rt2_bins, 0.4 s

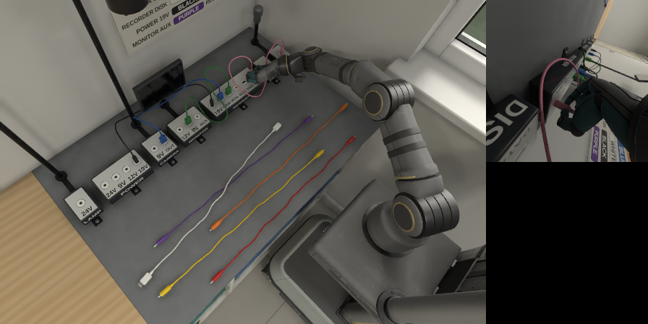R 700 -103 854, 88 1 -48, -2 100 -2, 1, tips 13 29 90, 15 47 92, 5 38 52. Base. Camera 213 452 1655, 29 -34 -90, -69 -72 5

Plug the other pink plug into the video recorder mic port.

0 128 128 139 128 129 128 236 127 121 130 127 136 131 128 128 128 128 128 128
